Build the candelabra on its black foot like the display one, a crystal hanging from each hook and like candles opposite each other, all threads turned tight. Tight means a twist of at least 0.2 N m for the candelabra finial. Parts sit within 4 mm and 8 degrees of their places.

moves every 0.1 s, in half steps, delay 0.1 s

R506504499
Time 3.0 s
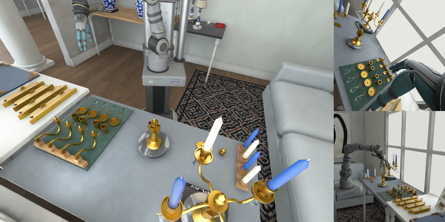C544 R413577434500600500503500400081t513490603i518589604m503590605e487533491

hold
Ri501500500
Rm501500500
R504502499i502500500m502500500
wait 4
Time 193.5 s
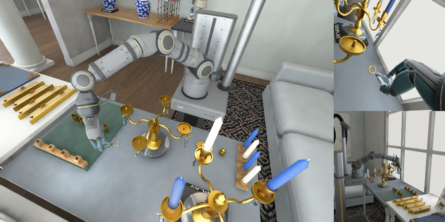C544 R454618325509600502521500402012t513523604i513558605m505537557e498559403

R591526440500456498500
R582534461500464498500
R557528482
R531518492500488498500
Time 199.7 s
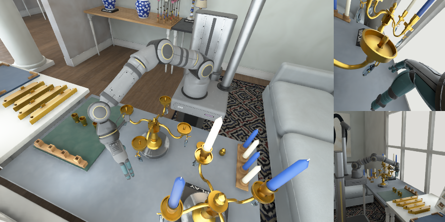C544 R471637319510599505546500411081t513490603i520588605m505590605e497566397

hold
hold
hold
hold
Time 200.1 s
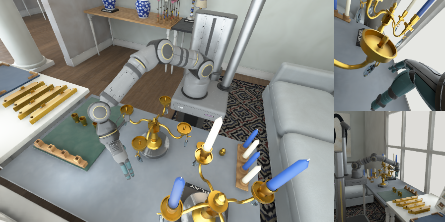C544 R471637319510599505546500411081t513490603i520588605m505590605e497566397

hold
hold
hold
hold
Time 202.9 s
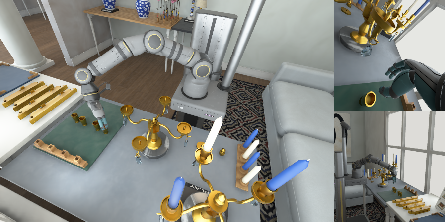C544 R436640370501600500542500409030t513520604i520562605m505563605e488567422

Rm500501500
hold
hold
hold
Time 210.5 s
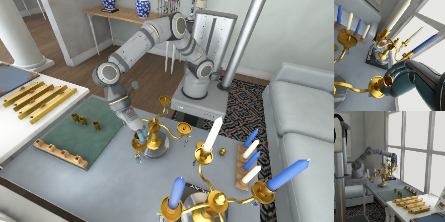C544 R483607329505600503563499423024t512521604i520558605m505558605e507547407

Rt501500500i500501500m500499500
Rt501499500m500501500
Rt501498500i500502500m500502500
Rt500498500i500502500m500502500
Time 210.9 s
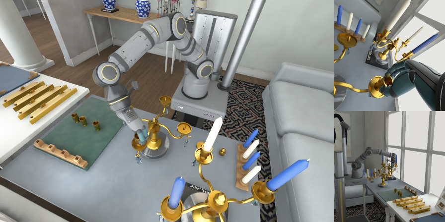C544 R483607329505600503563499423026t513520605i520559605m505559605e507547407

R500498500500502500500t500497500i500503500m500503500
R498474502t500494500i500506500m500505500
R491450507500504500500i500505500m500505500
R462440529498508500500
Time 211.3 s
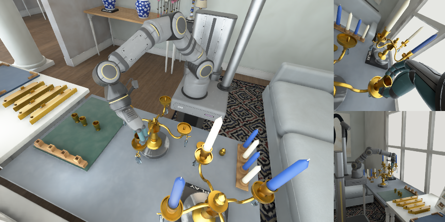C544 R483606329505600503563499422035t513516605i520564605m505563605e507547408

R432448555498516500500
R402466579498524500500
R388482591500528502500
R381500596500532502500
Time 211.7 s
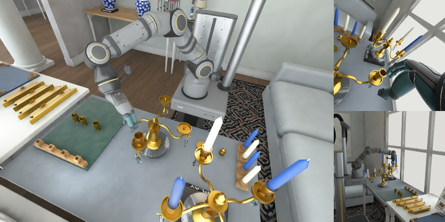C544 R473597337506600501556498417040t513513604i520566605m505565605e508545411

R381512596500534502500
R382530594500536502500
R386544593499536504500
R390562589501538504500
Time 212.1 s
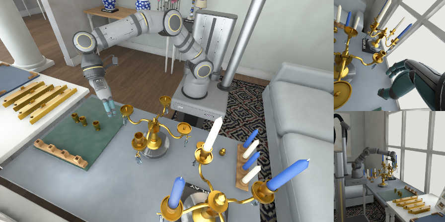C544 R454599352505600500540498408040t513513604i520566605m505565605e504546417

R397578584501538504500
R404592577501538504500
R411604572501536504500
R418614565501536504500
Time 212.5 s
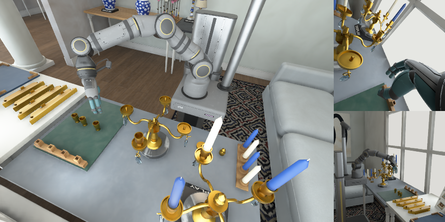C544 R438611365503600500520499402040t513513604i520566605m505565605e499551421

R425622560499534504500
R434628553500534502500
R443630546500530502500
R459624535502526502500
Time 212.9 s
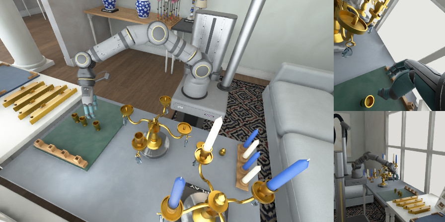C544 R426629375502600499502499400040t513513604i520566605m505565605e493558425

R473608522502518502500
R486574510502512502500
hold
hold
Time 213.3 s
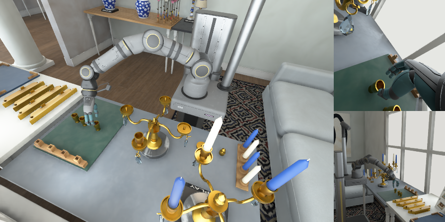C544 R421645379501600500492500400040t513513604i520566605m505565605e488567426

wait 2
R500502500
R500512500
R500528500500500502500
R500540500
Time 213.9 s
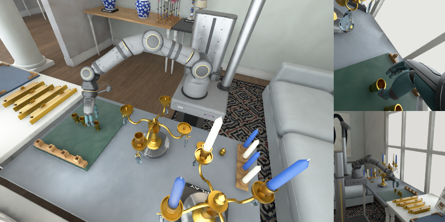C544 R421646379501600500491500400040t513513604i520566605m505565605e488567426

R500544500
R502536500
hold
hold
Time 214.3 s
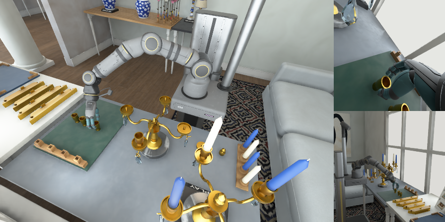C544 R421652379500600500491500400040t513513604i520566605m505565605e486570427

hold
hold
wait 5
Rt500506500i500495500m500495500
hold
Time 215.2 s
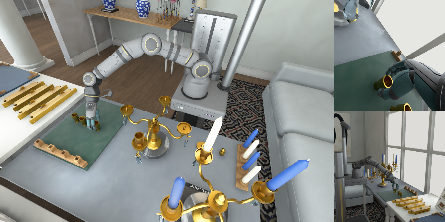C544 R421653379500600500491500400039t513513604i520565605m505565605e486571427

Rt500506500i500495500m500495500
Rt500505500i500495500m500495500
Rt500504500i500495500m500495500
Rt500499500i500495500m500495500
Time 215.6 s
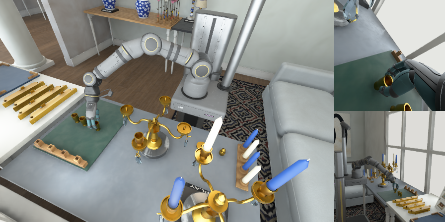C544 R421653379500600500491500400027t513520605i520559605m505559605e486571427

Rt500502500i500499500m500499500
Rt500508498i500499499m500499499
Rt501513497i499498499m500498498
Rt501513497i499496499m500496498
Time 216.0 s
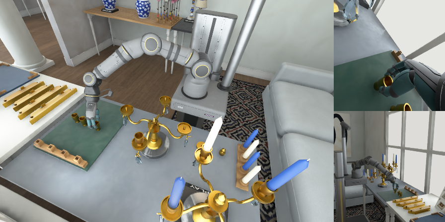C544 R421653379500600500491500400025t513520605i520558605m505558605e486571427

Rt501511498i499494499m500494498
hold
R503490496t500506499i500496499m500495499
R505468495500498500500
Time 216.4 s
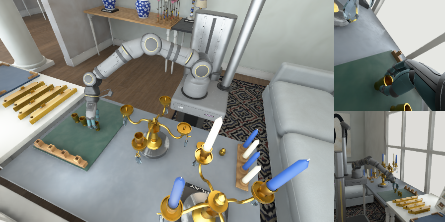C544 R421653379500600500491500400024t513521605i520557605m506558605e486571427

R516440484500494500500
R531416470502488500500t501508498
R549402456502484500500
R562392444502480500500t501509498
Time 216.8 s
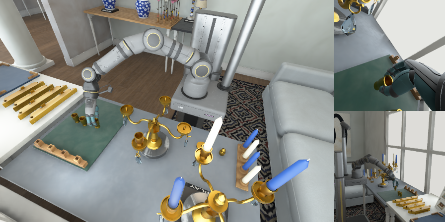C544 R424644376500600500495500400024t513521605i520557605m506558605e488566426

R571390439500478500500t501510497i499496499
R578390436500476500500t501511497i499495499m499494498
R582394437500476500500
R588398436500474500500
